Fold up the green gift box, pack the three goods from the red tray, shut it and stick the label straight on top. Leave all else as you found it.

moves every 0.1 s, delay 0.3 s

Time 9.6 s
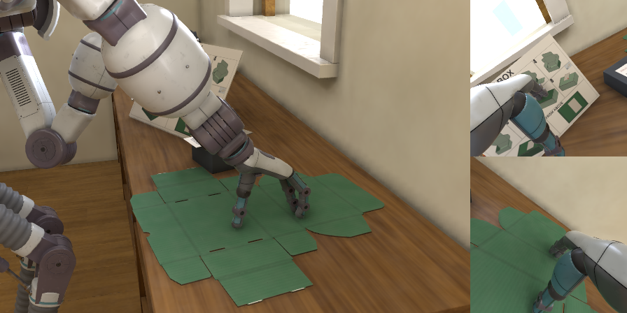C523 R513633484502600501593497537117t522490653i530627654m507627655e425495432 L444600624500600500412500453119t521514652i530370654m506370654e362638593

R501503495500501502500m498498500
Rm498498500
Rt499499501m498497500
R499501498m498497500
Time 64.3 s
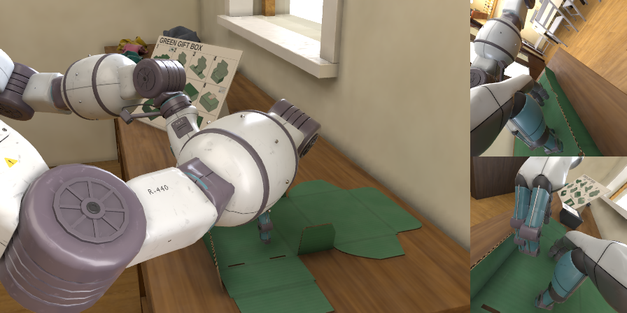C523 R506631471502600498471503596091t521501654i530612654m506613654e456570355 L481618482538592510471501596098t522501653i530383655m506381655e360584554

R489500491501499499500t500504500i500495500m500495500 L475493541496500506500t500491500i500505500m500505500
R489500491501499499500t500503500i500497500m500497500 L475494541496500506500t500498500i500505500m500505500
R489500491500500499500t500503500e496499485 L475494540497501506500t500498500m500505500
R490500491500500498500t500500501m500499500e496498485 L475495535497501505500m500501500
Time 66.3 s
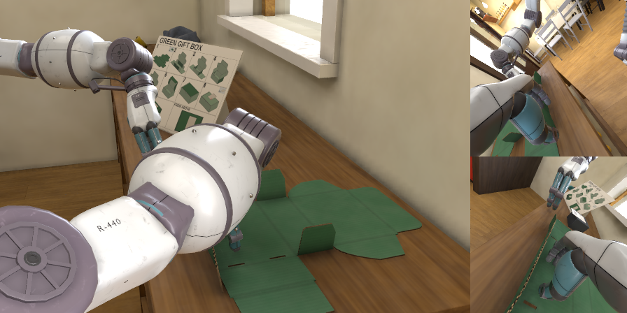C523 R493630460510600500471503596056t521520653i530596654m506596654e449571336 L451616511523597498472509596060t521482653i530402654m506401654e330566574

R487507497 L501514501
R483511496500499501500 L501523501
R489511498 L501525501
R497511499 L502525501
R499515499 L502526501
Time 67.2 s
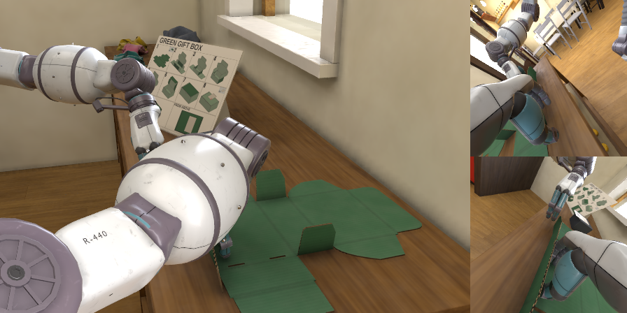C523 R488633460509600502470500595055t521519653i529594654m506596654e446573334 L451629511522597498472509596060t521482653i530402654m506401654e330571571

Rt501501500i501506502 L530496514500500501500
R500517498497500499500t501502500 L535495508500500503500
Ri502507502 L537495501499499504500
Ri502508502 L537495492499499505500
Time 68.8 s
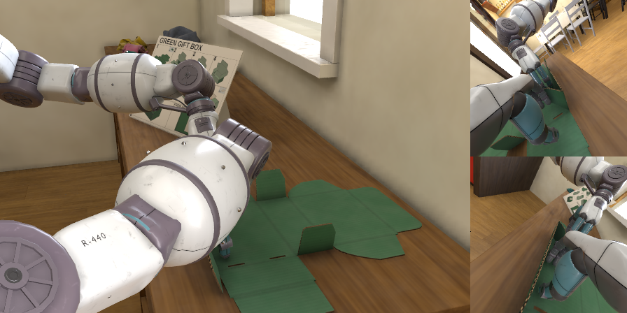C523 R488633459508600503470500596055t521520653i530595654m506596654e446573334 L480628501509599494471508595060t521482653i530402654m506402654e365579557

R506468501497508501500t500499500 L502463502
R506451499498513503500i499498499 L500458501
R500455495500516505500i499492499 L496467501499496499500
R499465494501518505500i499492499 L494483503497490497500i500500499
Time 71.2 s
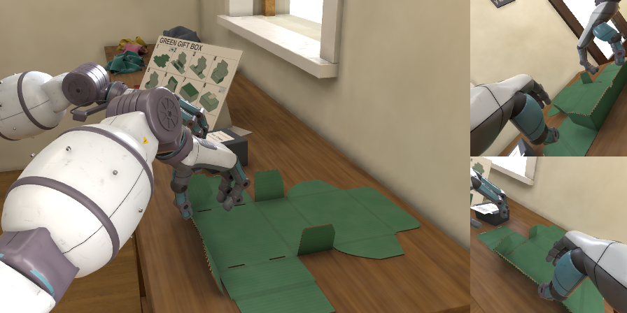C523 R483611453495597523587493548056t521520653i530596655m506596654e422588322 L467605512554584503417553515060t521482653i530401654m506402654e307604528

R500501500499502500500 L492502508497483494500e493509444
L491508515497486495500e490503466
L490518524498490497500e485497493
L488526534e481492517
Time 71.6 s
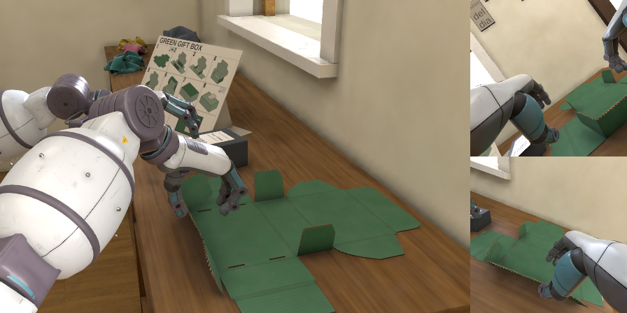C523 R481611452497596527596495529056t521520653i530596655m506596654e417593326 L463604515560579513421561490060t521482653i530401654m506402654e303613497

R499500501 L490525532e483491522
L494516518e491495512
Le498499502
hold
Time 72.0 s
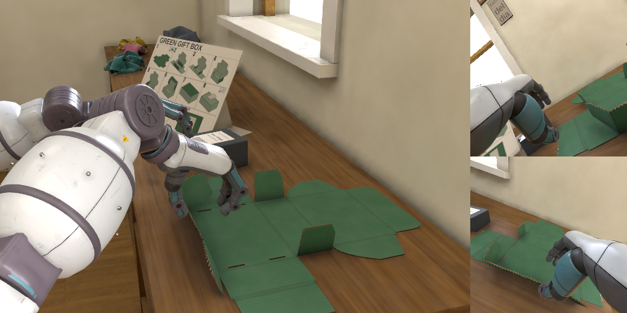C523 R482611452497596526596495529056t521520653i530596655m506596654e417593326 L459610524561577519427564477060t521482653i530401654m506402654e297612494

hold
hold
hold
R499500501 L500501501
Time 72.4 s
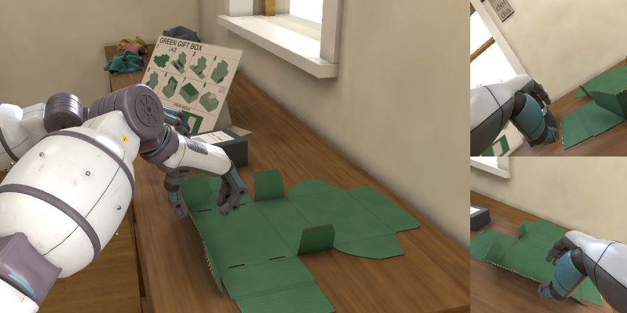C523 R481611452497597526596496529056t521520653i530596655m506596654e417593326 L457614529561577519427564477060t521482653i530401654m506402654e294611497

R500499501
hold
hold
hold
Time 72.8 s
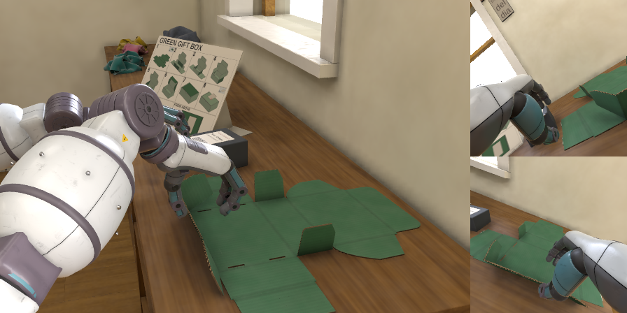C523 R481611452497597526596496529056t521520653i530596655m506596654e417593326 L458614529561577519427564477060t521482653i530401654m506402654e294611497

R494514497500499500500t500503500i500497500m500497500
R490527494t500506500i500493500m500494500
R495535496t500509500i500490500m500491500e485503490
R503532500t500511500i500489500m500490500e491503496
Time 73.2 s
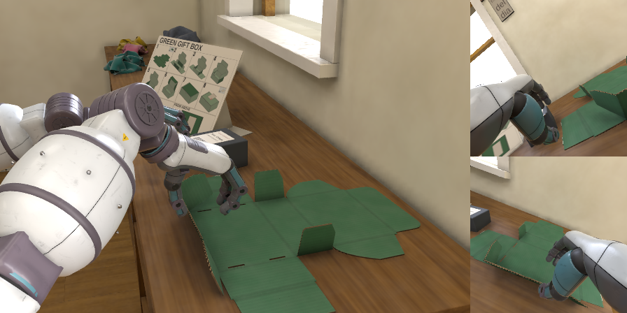C523 R481611452497596526596495529056t521520653i530596655m506596654e417593327 L458614529561577519427564477060t521482653i530401654m506402654e294611497

R505521501t500503500i500498500m500499500
Rt501512498i500492498m500496499
R500500500t499500500i500498500m500497500
Rt500502500
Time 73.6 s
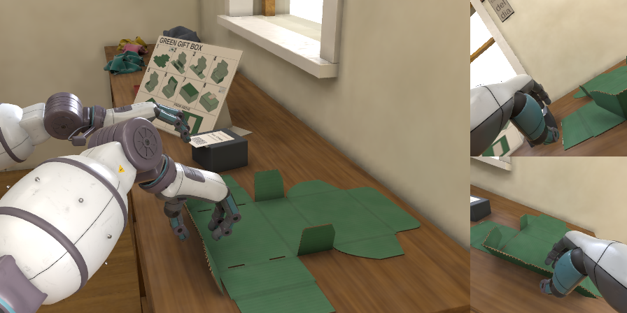C523 R480625451496597526595496530034t522530653i530585655m506585654e412594324 L457614529561577519427564477060t521482653i530401654m506402654e294611497

Rt500507498i500495499m500498499
Rt500499500i500500501m500499500
Rt500503500i500497500m500498500
R501500499t501509498i500494498m500496499
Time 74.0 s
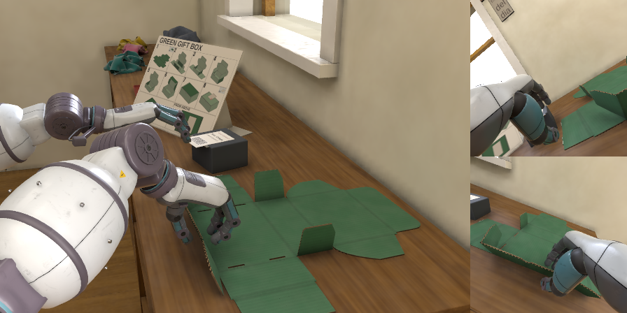C523 R480626451496597526595496530028t522534653i530582655m506583654e411595324 L458614529561577519427564477060t521482653i530401654m506402654e294611497

Rt500498501i500502500m500500501
Rm500502501
hold
hold
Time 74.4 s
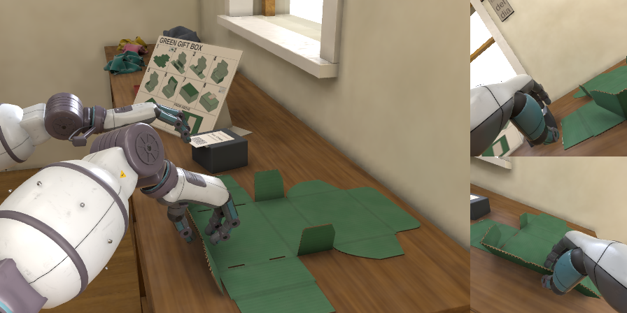C523 R480626451496597526595496530016t522542651i530576653m506580653e411595324 L458614529561577519427564477060t521482653i530401654m506402654e294611497

Rt500504500i500496500m500496500
Rt500506500i500494500m500495500
Ri500494500m500495500
Rt500505500i500494500m500494500
Rt500504500i500494500m500495500
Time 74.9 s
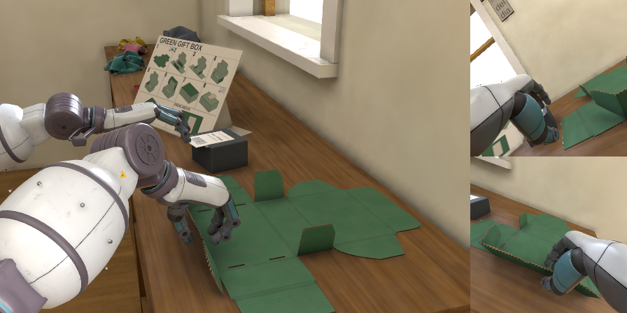C523 R480626451496597526595496530026t522535653i530581655m506581655e412595324 L458614529561577519427564477060t521482653i530401654m506402654e294611497

Rt500504500i500494500m500494500
Rt500504500i500494500m500494500
Rt500504500i500494500m500494500
Rt500505500i500495500m500497500
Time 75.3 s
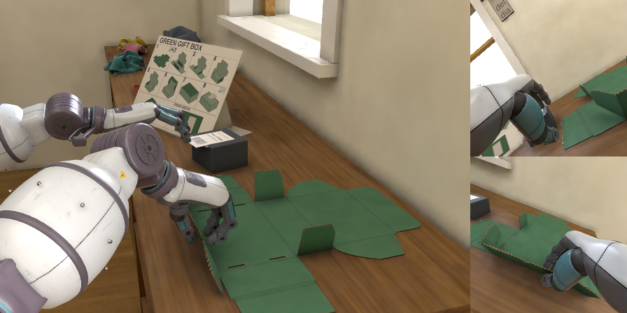C523 R480626451496597526595496530013t522541653i530574655m506575655e412595324 L458614529561577519427564477060t521482653i530401654m506402654e294611497

Rt500505498i500496498m500497498
Rt501516494i499490495m500494496
Rt503526489i499483492m501490495
Rt503528488i499481492m501490495
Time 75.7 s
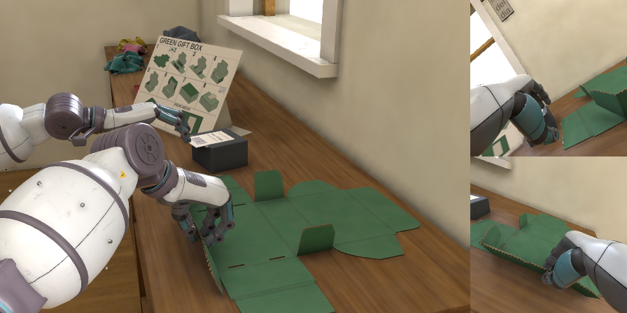C523 R480625451497597526595495530002t522545654i530567656m506569656e412595324 L458614529561577519427564477060t521482653i530401654m506402654e294611497

hold
hold
Ri499481491 L499513498
L497527496500499500500
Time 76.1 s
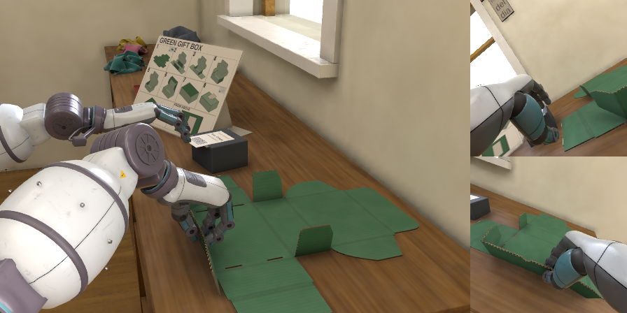C523 R480625451497597526595495530000t522548652i530566654m506568654e411595324 L458614529561577519427564477060t521482653i530401654m506402654e294611497

L496534494
R500500500 L497530494
R502493500499499502500 L498519496
R503484501498499505500
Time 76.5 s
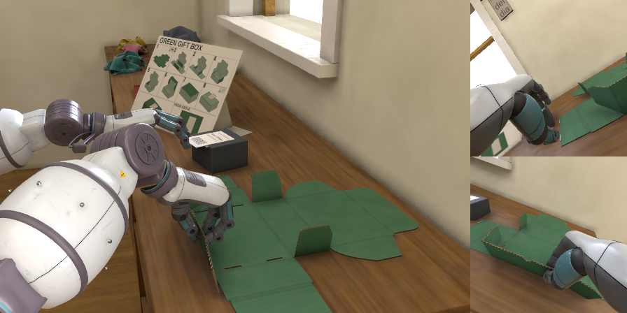C523 R480625451497596526595495530000t520548652i525565654m506567654e411595324 L457619529561577519427564477060t521482653i530401654m506401654e293611494

R505479502498500506500
R505480502498500506500 L501500501
R504484501498500505500 L504501502
R503487501499500503500 L509501503
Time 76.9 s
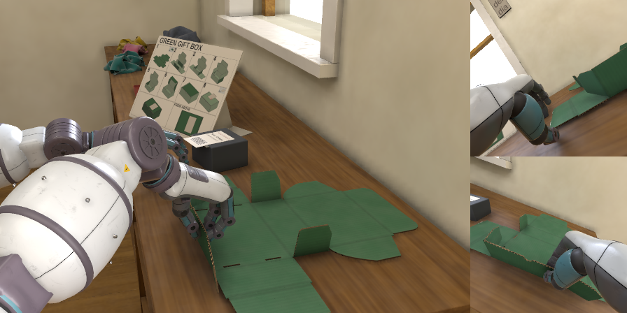C523 R481622451494597525595498530000t520548652i525565654m506567654e414594325 L456628527561577520427564476060t521482653i530401654m506401654e292611489

R502493501499500502500 L518501505
L526500508
L530499510
R500501500 L527499509
